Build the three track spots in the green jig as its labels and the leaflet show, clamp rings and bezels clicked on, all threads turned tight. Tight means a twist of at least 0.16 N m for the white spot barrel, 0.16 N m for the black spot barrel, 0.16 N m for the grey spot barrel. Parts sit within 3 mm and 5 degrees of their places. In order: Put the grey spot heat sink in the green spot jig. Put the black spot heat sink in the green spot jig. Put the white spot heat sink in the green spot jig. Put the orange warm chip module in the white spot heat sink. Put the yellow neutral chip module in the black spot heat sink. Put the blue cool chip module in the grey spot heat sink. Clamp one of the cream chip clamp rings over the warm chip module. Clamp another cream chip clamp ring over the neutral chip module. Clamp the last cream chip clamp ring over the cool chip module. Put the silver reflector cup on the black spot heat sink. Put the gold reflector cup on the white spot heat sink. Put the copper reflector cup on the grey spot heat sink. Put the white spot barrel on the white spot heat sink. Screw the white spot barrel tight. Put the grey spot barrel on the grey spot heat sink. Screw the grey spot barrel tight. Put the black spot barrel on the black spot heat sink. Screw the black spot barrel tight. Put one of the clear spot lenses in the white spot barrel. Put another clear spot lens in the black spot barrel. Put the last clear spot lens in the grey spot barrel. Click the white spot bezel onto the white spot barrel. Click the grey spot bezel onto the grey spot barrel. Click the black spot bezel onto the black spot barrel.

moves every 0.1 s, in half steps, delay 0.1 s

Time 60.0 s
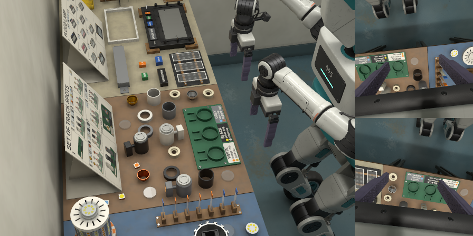C547 R553796588500600500521500402128e578741658 L563791507500600500521500402128e611736451

hold
B504500498
B515500494
B530500489
B543499485
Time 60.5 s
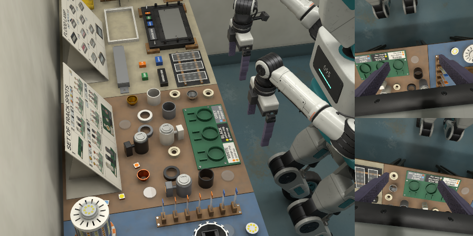C547 R550796589500600500520500402128e576741659 L559791508500600500520500402128e607736450

B553499481
B558499478
B559499478
B555499480
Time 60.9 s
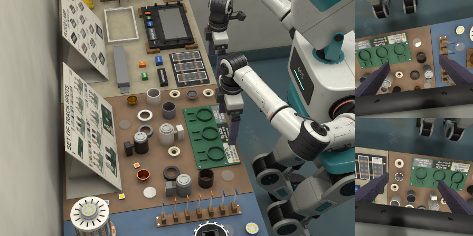C547 R529796591500600500514500401128e561741659 L533791509500600500514500401128e580736450

B547499482
B536499486
B522500491
B508500497
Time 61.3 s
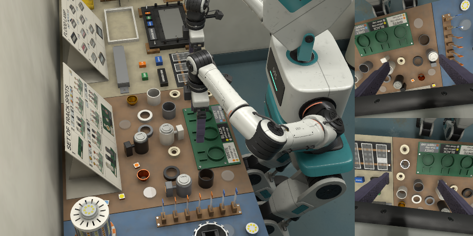C547 R511796594500600500509500400128e545741661 L511791512500600500509500400128e554736450

hold
hold
hold
hold
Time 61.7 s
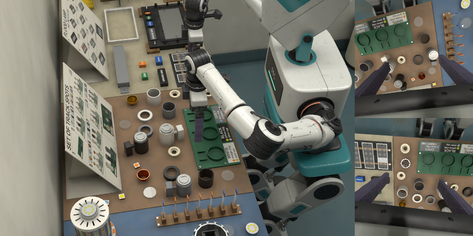C547 R512796594500600500509500400128e544741661 L511791513500600500509500400128e551736451

hold
R501500503 L499500497500500500460
R506498514 L495506484500500500460
R513494531 L486514466500498500460
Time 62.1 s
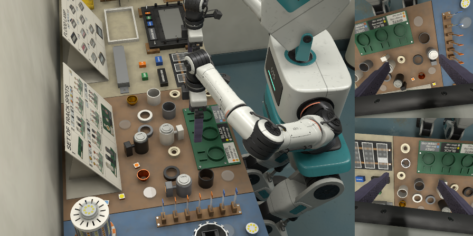C547 R511796595500600500509500400128e544741661 L510791512500600500509500400128e551736450

R521490556 L477522444500494500500
R528488573 L470532426500492500460
R532488583 L472552427500492500464
R534486587 L475570438499494502500
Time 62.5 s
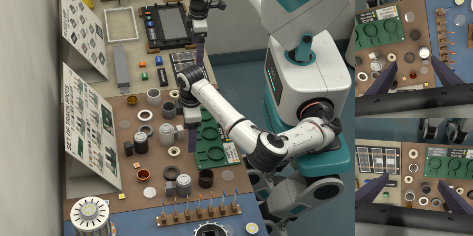C547 R517794610500600500509500400128e554747673 L505799497500600501514501401074e554743442

R533486589e563530548 L482586455497496501500e509534473
R533486589e564530542 L489596470498496499500e504534479
R533488586 L493596483500496500500e498536486
R530488578 L496590491
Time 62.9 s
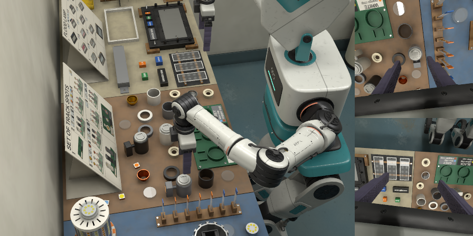C547 R524791629499600499509499400128e568754682 L502819490501600500517500401069e555751437

R524490559e545512518 L497570496
R516494539e538496510 L500548500
R508496520e521492504 L500524500
hold
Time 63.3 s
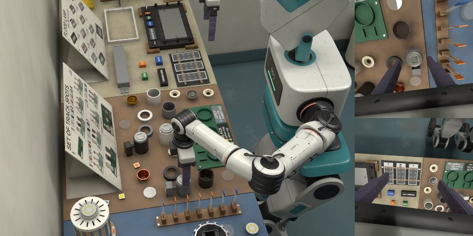C547 R528789638500600499509499400128e576756685 L502830490500600500517500401069e554755437

hold
hold
hold
hold
L501518498
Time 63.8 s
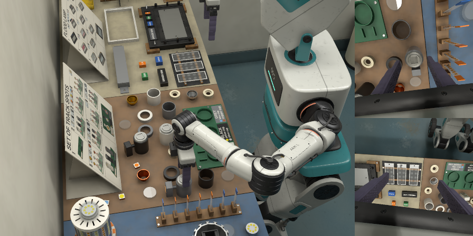C547 R528789638500600500509500400128e576756685 L501830490500600500517500401069e554756436

L501538498
L500546500
L500542500500502500500
L500534500
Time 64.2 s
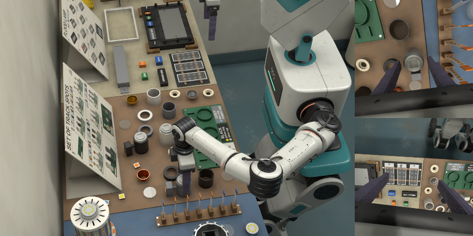C547 R528789638500600500509500400128e576756685 L501839489500600500516500401069e553760436

L502524501
L500514500
L500508500
hold
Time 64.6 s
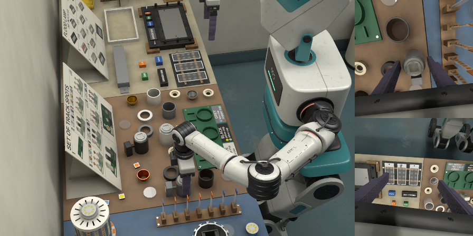C547 R528789638500600500509500400128e576756685 L502842489500600500516500401069e553761436

hold
L500498500500500500476
hold
L500500500
hold
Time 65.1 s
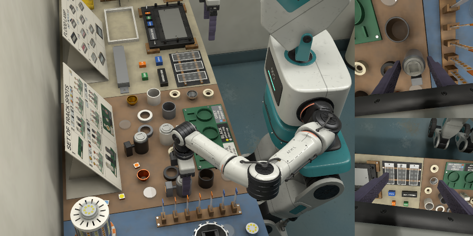C547 R528789638500600500509500400128e576756685 L502842489500600500516500401066e553761436

hold
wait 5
L503500499
hold
hold
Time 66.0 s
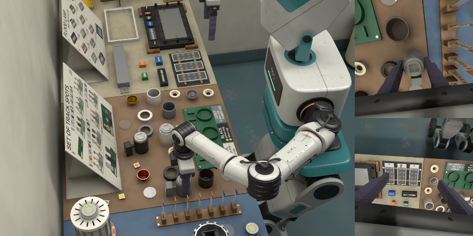C547 R528789638500600500509500400128e576756685 L502843489500600500516500401054e553761436

hold
L501480503
L504460511
L508444538e492468516
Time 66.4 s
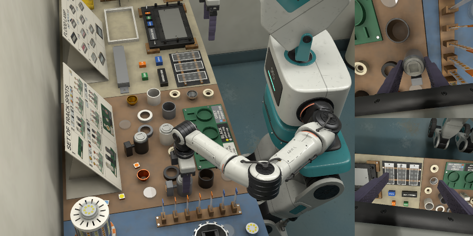C547 R528789638500600500509500400128e576756685 L502840490500600500516500401054e553761436

L516440566
L520452589
L525470600
L525482605
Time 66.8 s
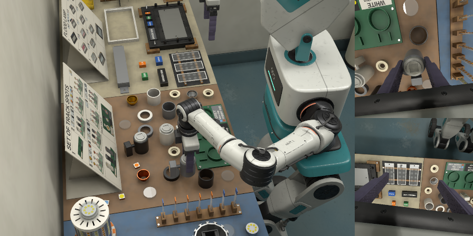C547 R528789638500600500509500400128e576756685 L506829508500600499516499401054e547753445

L526488607e459482567
L526492607e463480573
L527492606
L524492607
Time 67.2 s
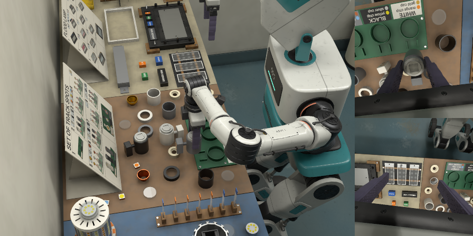C547 R528789638500600500509500400128e576756685 L511827528500600499516499401054e540750457

L526492607
L526494607
L525494605
L525496605e490492596
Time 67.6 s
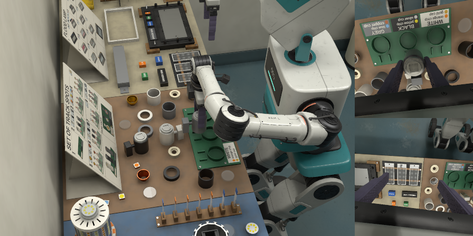C547 R528789638500600500509500400128e576756685 L517826551500600499516499401054e534749477

L525502605
L524516599
L521530587
R500500500 L513538554
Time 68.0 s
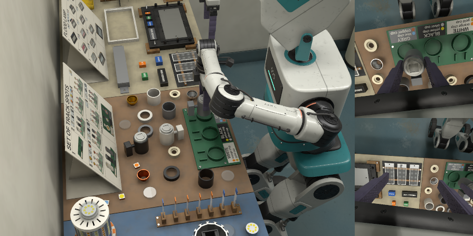C547 R528789638500600500509500400128e576755685 L522828573501600499516499401054e532749498

L503538520
L499526502
hold
hold
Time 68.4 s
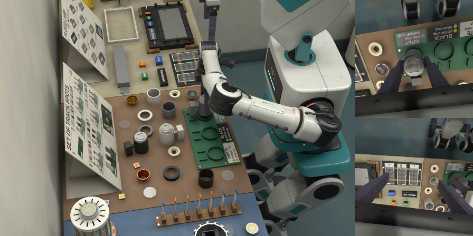C547 R528789638500600500509500400128e576756685 L523834578500600500516500401054e532753505

hold
L498508499
L498518499
L500522500
L500518500
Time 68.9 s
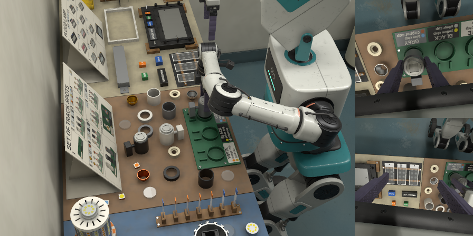C547 R528789638500600500509500400128e576756685 L523836578500600500516500401054e531754505

L500514500
L500512500
L500508500
L500504500
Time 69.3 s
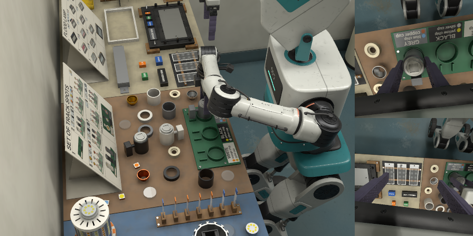C547 R528789638500600500509500400128e576756685 L523840578500600500516500401054e531756505

L500502500
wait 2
L500502500500498500511
hold
L500502500500500500500
